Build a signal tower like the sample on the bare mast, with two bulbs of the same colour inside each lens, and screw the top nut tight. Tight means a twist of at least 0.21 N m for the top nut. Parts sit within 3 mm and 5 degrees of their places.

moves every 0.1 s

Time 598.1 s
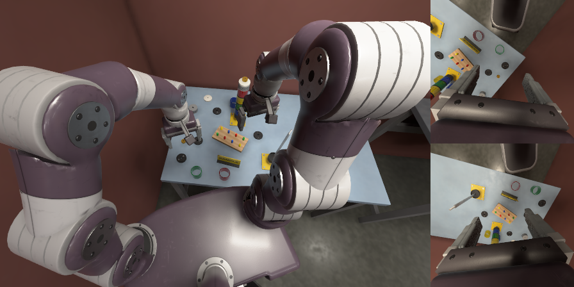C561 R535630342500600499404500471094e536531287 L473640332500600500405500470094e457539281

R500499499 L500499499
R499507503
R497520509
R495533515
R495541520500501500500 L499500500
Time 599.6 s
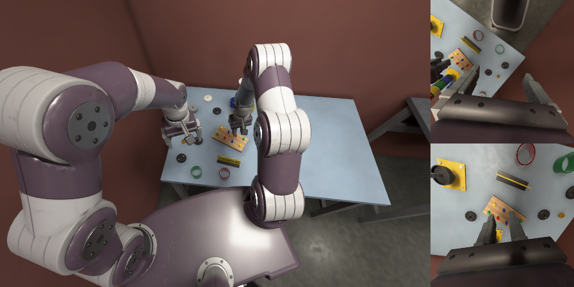C561 R529690371500600498403500475030e531568339 L473640332500600500405500470094e457539280

R494547520
R494547520502501500500
R494545519
R495542517
R496533514501501501500
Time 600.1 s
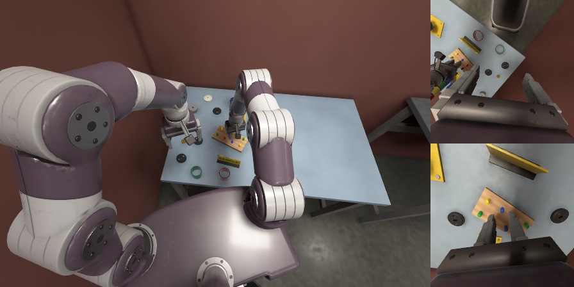C561 R527714381500600499403500476030e529593349 L473640332500600500405500470094e457539280

R496522510
R497511506
R499504502502500500500
hold
hold
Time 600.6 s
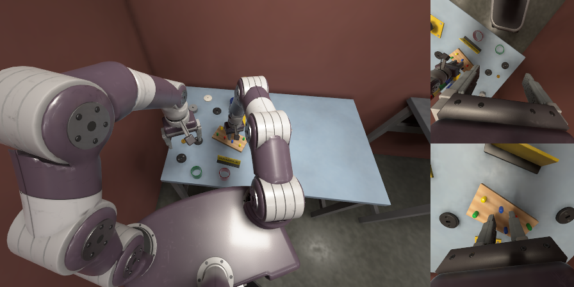C561 R526719383500600500403500477030e529600351 L473640332500600500405500470094e457539280

hold
hold
hold
hold
hold
R499498498
R499497498
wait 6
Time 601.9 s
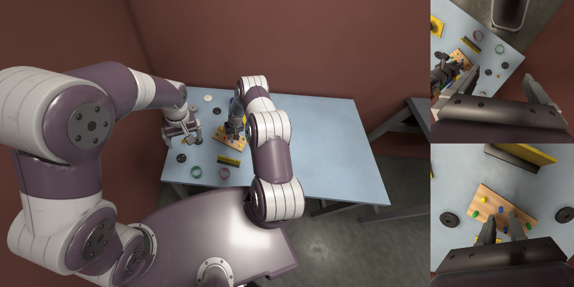C561 R526719383500600500403500477030e529599351 L473640332500600500405500470094e457539280

R500509498
R501519498
R502523498
R502521499
R501516499
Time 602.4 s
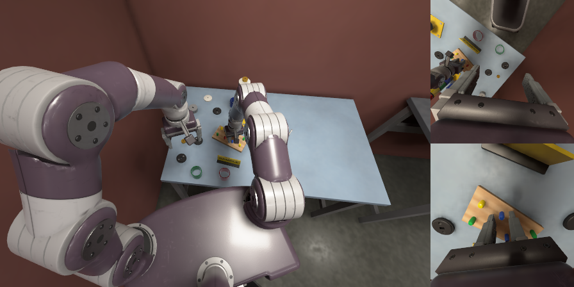C561 R527728383500600500403500477030e530608351 L473640332500600500405500470094e457539280

R500510498
R499504498
R499501498
hold
R500499499500500500470
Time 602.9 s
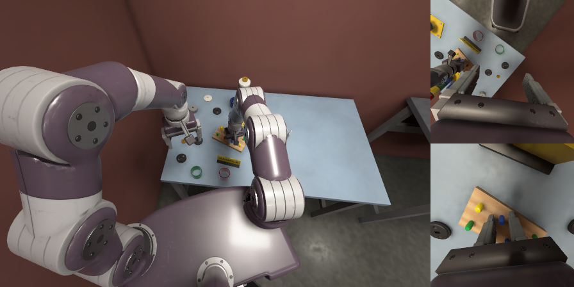C561 R527731382500600500403500477030e529611351 L473640332500600500405500470094e457539280

hold
hold
hold
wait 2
R500490500500501500500
R502480500500502500500
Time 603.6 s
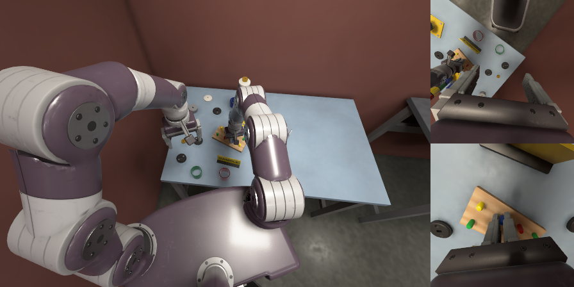C561 R527728383500600500402500478011e530610351 L473640332500600500405500470094e457539280

R508474502500506500500
R515472506500510499500
R526473512499513499500
R536477517499514500500
R542486520500514500500
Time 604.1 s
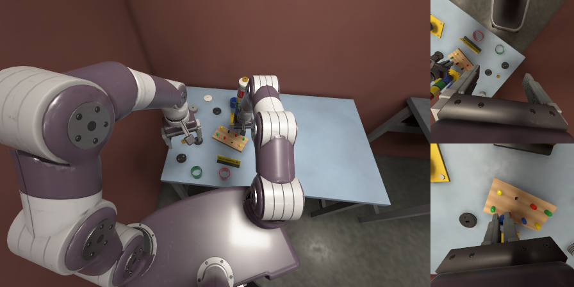C561 R540716389499600500400499498011e537599352 L473640332500600500405500470094e457539281

R544496520500514500500
R545506519500512499500
R543512519501511499500
R538516516501510499500
R532516513501508499500
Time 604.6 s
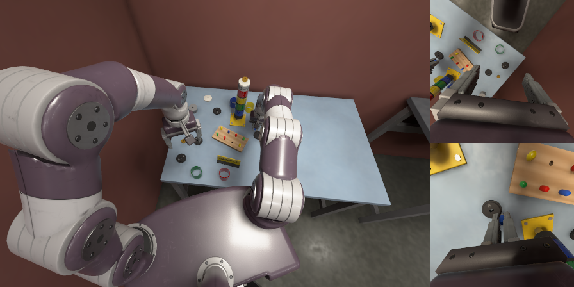C561 R562721398499600499402500519011e551611352 L473640332500600500405500470094e457539280

R522513509501506499500
R513508505
R506504501501502499500
hold
R499499499500500500500
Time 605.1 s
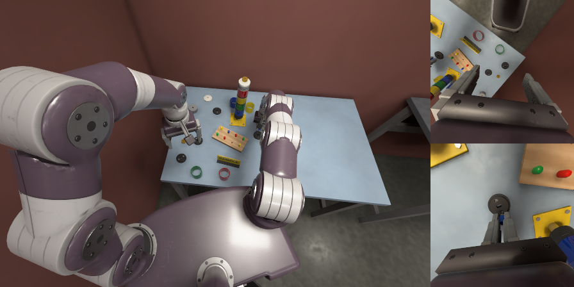C561 R567724401500600500403500524011e555620351 L473640332500600500405500470094e457539280

hold
hold
hold
hold
R500506498
R501512498
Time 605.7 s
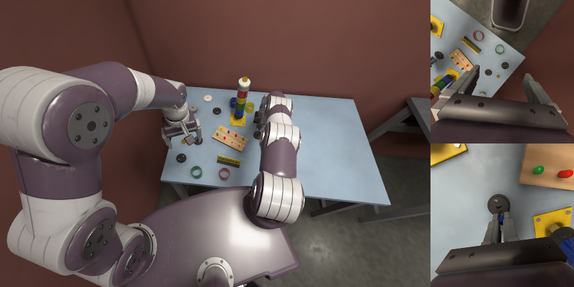C561 R567726400500600499403500524011e555621351 L473640332500600500405500470094e457539280

R501513498
R500509499
R500508499
R499507499
R499505498
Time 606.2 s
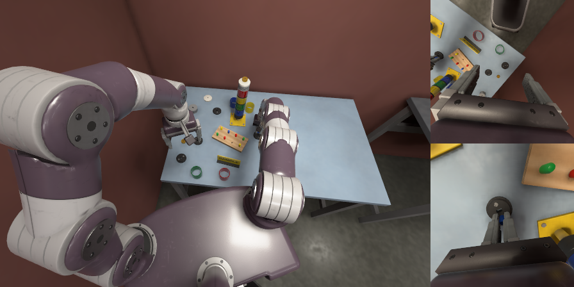C561 R567732400500600499403500524011e555629349 L473640332500600500405500470094e457539280

hold
hold
R500499499500500500510
hold
hold
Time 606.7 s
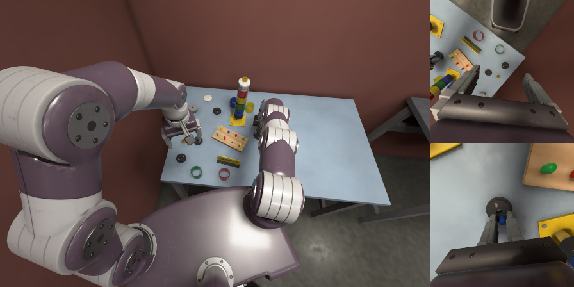C561 R567732400500600499403500524021e555630349 L473640332500600500405500470094e457539280

R499498499
R499496499
R499487499
R498477498500499500500
R491472496500496500500
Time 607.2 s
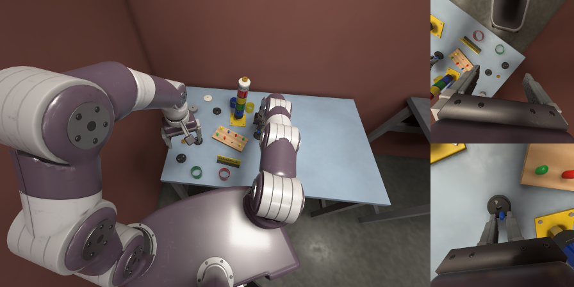C561 R567726400500600500403500522021e555623350 L473640332500600500405500470094e457539280

R482471494499493500508
R470474491498490500500
R459479488497488500500
R453487489497489500500
R451493491497490501500
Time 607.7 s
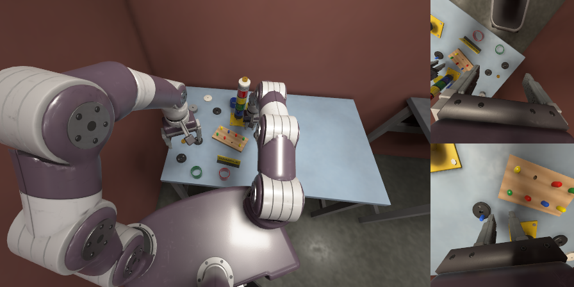C561 R548716396501600497400501504029e545607353 L473640332500600500405500470094e457539280

R450500495498491501500
R450504500500491500500
R455507505502492500500
R461507507503493501500
R472505506503495501500
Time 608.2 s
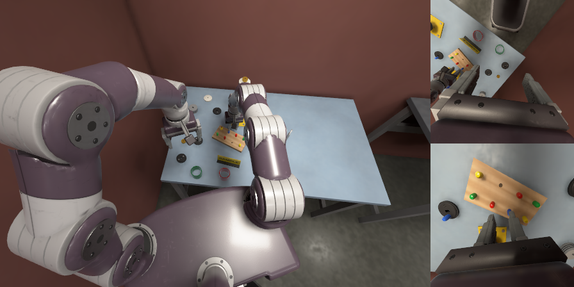C561 R526719398501600498401501490029e530609353 L473640332500600500405500470094e458539280

R483503504502497501500
R492501502
hold
hold
hold
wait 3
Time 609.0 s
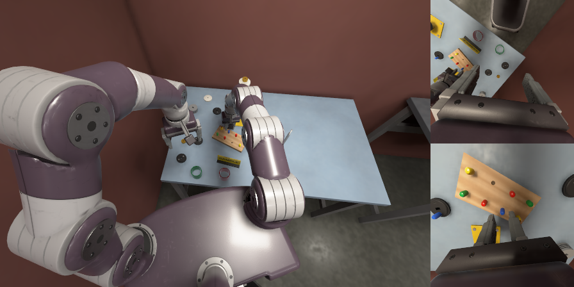C561 R523720399500600500401500488029e528611353 L473640332500600500405500470094e457539280

R500508499501500500500
R499518500
R499521499
R499518500
R500514500
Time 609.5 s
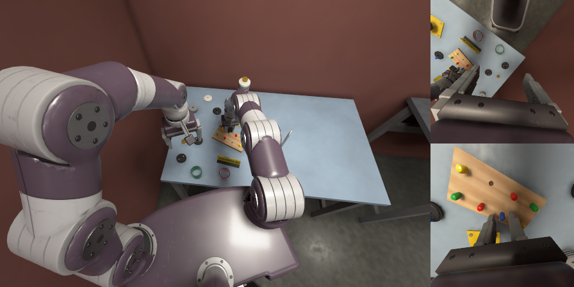C561 R522728400500600500401500488029e528620352 L473640332500600500405500470094e457539280

R500509499
R500504499
hold
hold
R499498499500500500470
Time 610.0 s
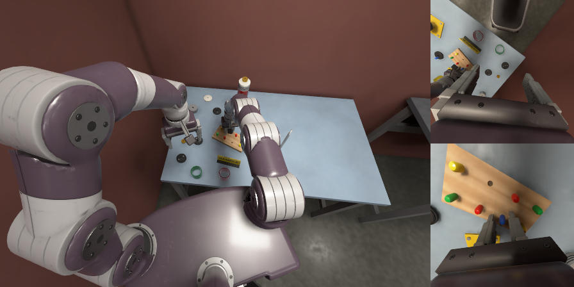C561 R523731400500600500401500488029e528623352 L473640332500600500405500470094e457539280

hold
R500499499
hold
hold
hold
R501488498500501500500
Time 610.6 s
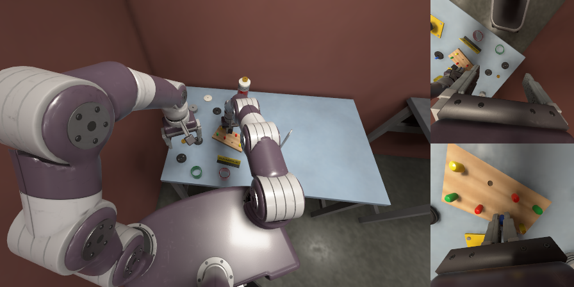C561 R523731400500600500401500488011e528623352 L473640332500600500405500470094e457539280

R505477497500502500500
R518470496500505500500
R532469494500508500500
R545475494500509500500 L500499498
R552486493499507499500
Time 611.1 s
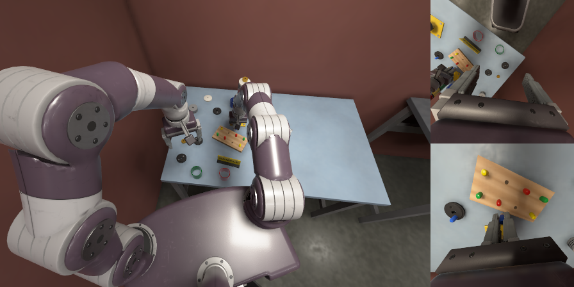C561 R535718398499600501400499498011e536607353 L473640332500600500405500470094e458539280

R555498493499505499500
R554507493
R551514493
R546516492
R534513492
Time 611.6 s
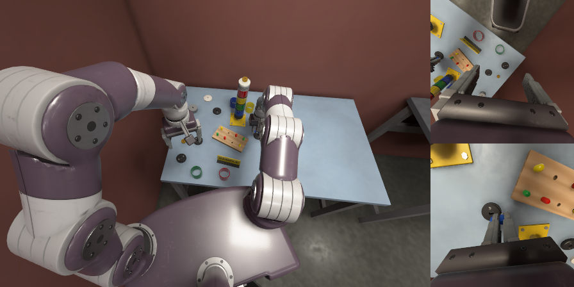C561 R561722395499600500400499503011e552611351 L473640332500600500405500470094e457539280

R522508494
R511504497
R503500498
hold
hold
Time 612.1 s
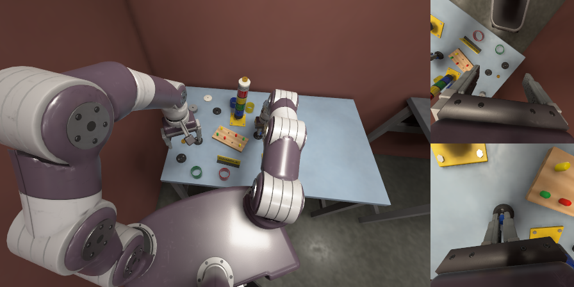C561 R568725393500600500400500503011e556613350 L473640332500600500405500470094e457539280

hold
hold
hold
R499506498
R499512497
R499512498
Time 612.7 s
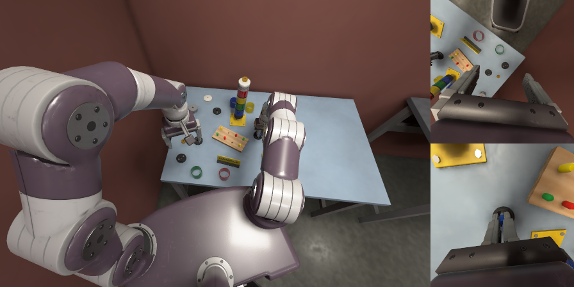C561 R567728393500600500400500503011e556616350 L473640332500600500405500470094e457539280

R500508499
R500507499
R499508498
hold
R499501499
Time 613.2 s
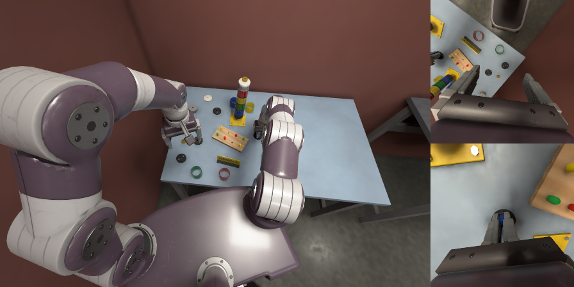C561 R567732393500600500400500503011e556620350 L473640332500600500405500470094e457539280

hold
hold
R500500499500500500510
hold
hold
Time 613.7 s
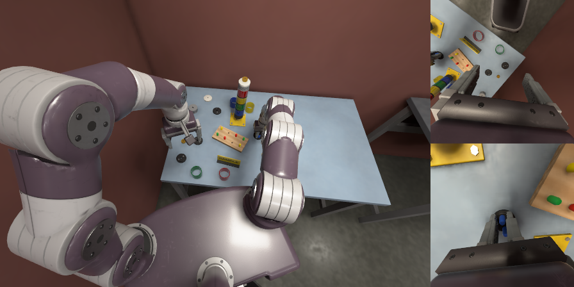C561 R567732393500600500400500503021e556621350 L473640332500600500405500470094e457539280

hold
R499491499501500500500
R499480499
R500469502504503500500
R500464507509506500500
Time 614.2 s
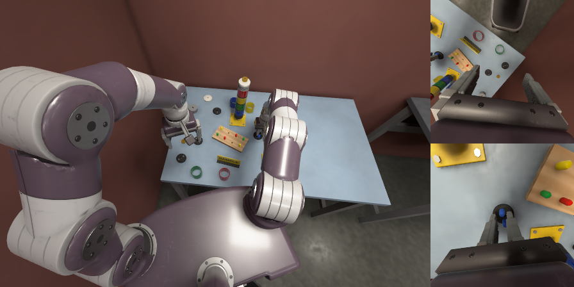C561 R568723394500600505400500506021e556613350 L473640332500600500405500470094e457539280

R500464512513507499540
R500468516516508498540
R499474519517509498540
R498481519517508498520
R497488516517508497500
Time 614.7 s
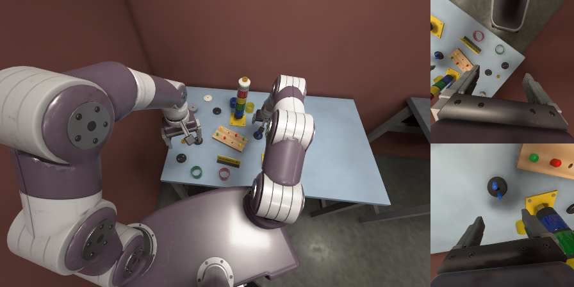C561 R568710403507594533402500520081e555597348 L473640332500600500405500470094e457539280

R497494512518508496500
R498502506517508495500
R499510499517509495500
R500517491516510495500
R502522485514510495500
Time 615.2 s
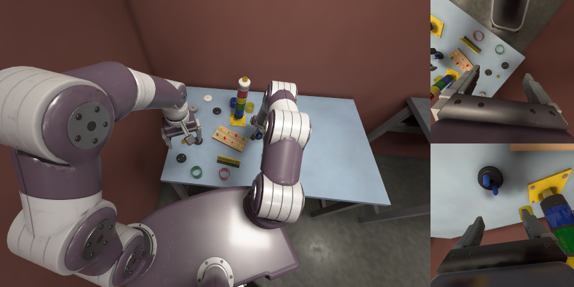C561 R567715404523579557407500537081e550602348 L473640332500600500405500470094e457539280

R503522483510509496500
R502517485507507497500
R501509490504504498500
hold
R500500498
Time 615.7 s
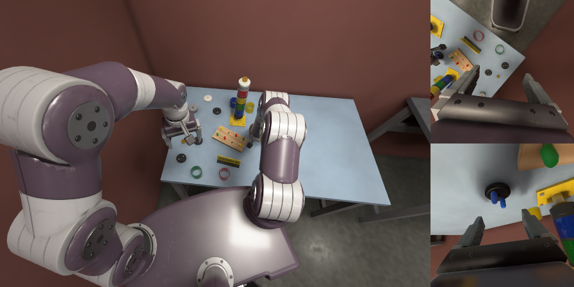C561 R569721399530573561410500545081e548611347 L473640332500600500405500470094e457539280

hold
hold
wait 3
R500509499
R500520499
R500524499
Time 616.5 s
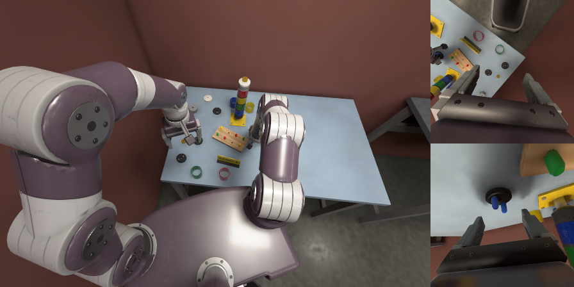C561 R569725399530573561410500545081e548616347 L473640332500600500405500470094e457539281

R500522498
R500517498
R499511498
R499505498
hold
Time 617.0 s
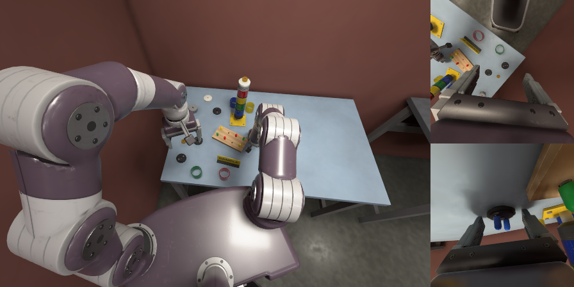C561 R569734399530573561410500545081e548625346 L473640332500600500405500470094e457539280

hold
R500499499500500500460
R500499499500500500460
R499499499500500500460
R499499499500500500490
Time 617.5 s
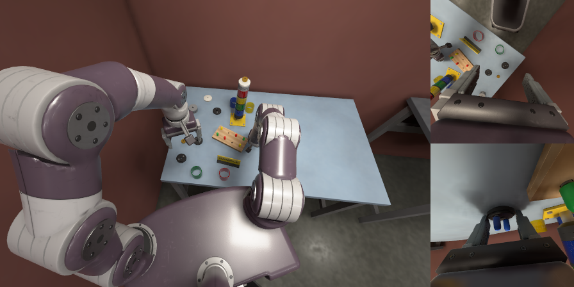C561 R569734399530573561410500545057e548625346 L473640332500600500405500470094e457539280

R499499499500500500490
R500499499500500500490
hold
hold
hold
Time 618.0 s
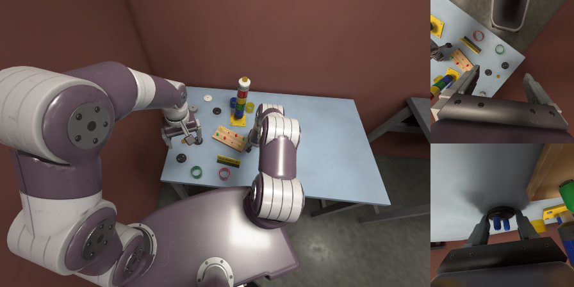C561 R569734399530573561410500544056e548625346 L473640332500600500405500470094e457539281

hold
R498488499500498500500 L485500495
R495477498500495500500 L469501490
R486466497500490500500 L456501486501500500500
R475461494500485500500 L449501484
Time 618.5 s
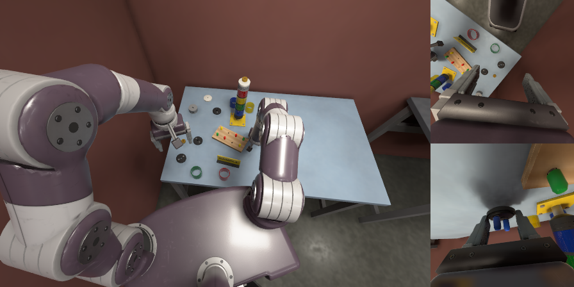C561 R566726398526573563407500538056e548616346 L462641329500600501405500470094e452537277

R466460492500482500500 L446501483501500501500
R461463489500481500500 L446501483
R457466487500480500500 L446501483501500501500
R455467485501480500500 L447501483
R453468483501480501500 L449501483501500502500
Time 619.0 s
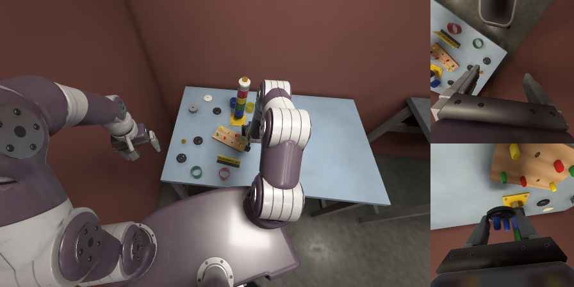C561 R546708392504573568400501505056e543596344 L435642321501600503405502470094e443535271

R453469480500480501500 L453501485
R453470479500480500500 L465500488501500502500
R453471477500480500500 L477500492
R454471476500480501500 L489500495
R454472474500480501500
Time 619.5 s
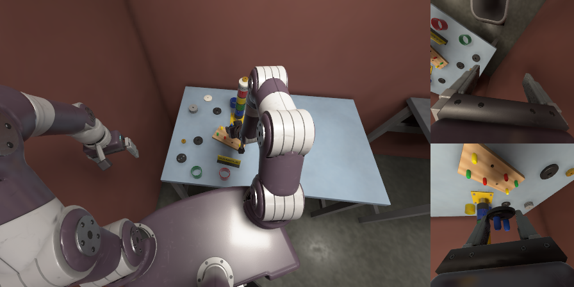C561 R522692381481573565404501471056e534581339 L419642316500600504405501470094e438535269

R455472473500480501500
R456472471500480501500 L500499499
R456472470500480501500
R457472469500480501500
R458472467500480501500
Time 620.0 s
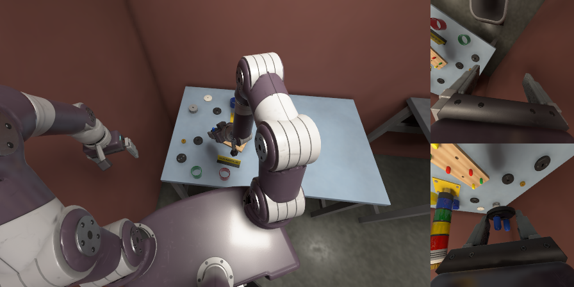C561 R500678367459573555420501440056e525567329 L419642316499600504405500470094e438535269

R459472465500480501500
R460472464500480500500
R461472463500480500500
R463473462499480501500
R463473461499479501500
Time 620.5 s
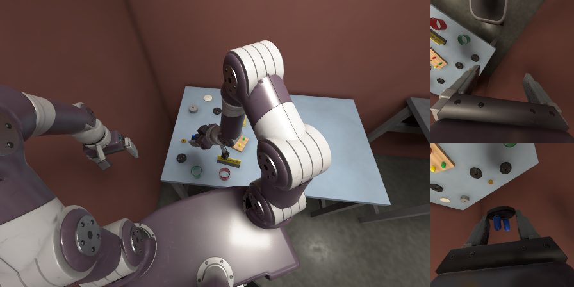C561 R479664349444574538445501416056e517553316 L419642316499600504405500470094e438535270

R464473460500479501500
R466474460500480501500
R470476462499482501500
R475480467499485501500
R482485475500488501500
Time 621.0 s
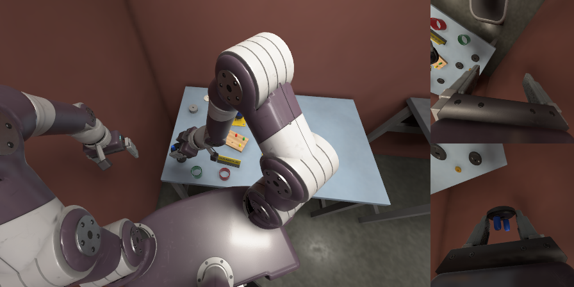C561 R463652330435574518474500403056e515544303 L419642316499600504405500470094e438535270

R489491484500492501500
R495495492
hold
hold
hold
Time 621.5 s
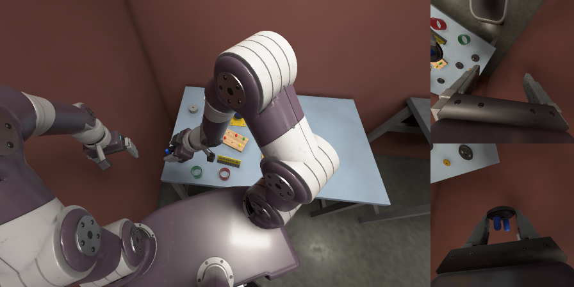C561 R460650326433573513481500402056e515542301 L419642316499600504405500470094e438535270

R500499499
hold
L501499498
hold
L501499499
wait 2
R501497499 L501496499
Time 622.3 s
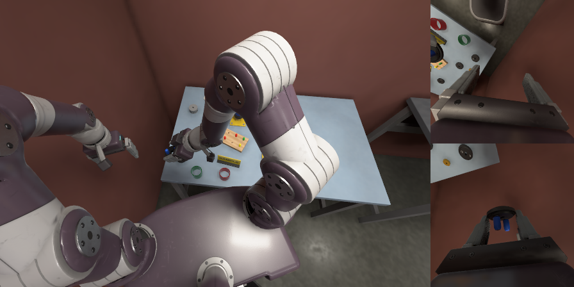C561 R459649326433573513481500402056e514542301 L419642316499600504405500470094e438535269

R501490499e500491500 L501490499e500490500
R501482499e500482501 L501482499e499482501
R501477499e500478500 L501477499e499477501
R501478499e500478500 L501478499e500478500
R500481500e499481501 L501482499e499481501
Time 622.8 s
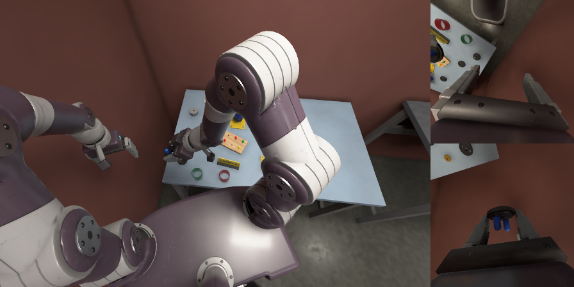C561 R460649326433573513481500402056e515542300 L419642316499600504405500470094e438535269

R500489500e499489501 L500489500e499489501
L500496500
hold
R501499499
hold
hold
